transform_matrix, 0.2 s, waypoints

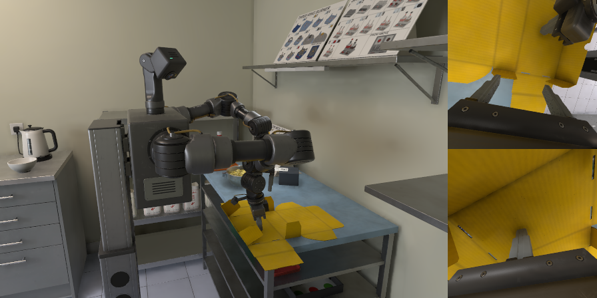R 427 -44 865, 18 6 -98, 22 97 10, 0. L 494 109 968, -17 -20 -96, -99 5 16, 88. Base. Camera -37 -1055 1479, 29 92 -25, 95 -30 -1
right matrix: -0.958 0.222 0.180 0.427 0.236 0.970 0.062 -0.044 -0.160 0.102 -0.982 0.865; gripper: 0.000
left matrix: -0.016 -0.986 -0.167 0.494 -0.978 0.051 -0.204 0.109 0.210 0.160 -0.965 0.968; gripper: 0.088
base: 0.000 0.000 0.000

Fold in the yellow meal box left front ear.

right matrix: -0.959 0.225 0.174 0.427 0.239 0.969 0.063 -0.044 -0.154 0.102 -0.983 0.853
left matrix: -0.020 -0.979 -0.204 0.525 -0.989 0.049 -0.138 0.106 0.146 0.199 -0.969 0.948; gripper: 0.110
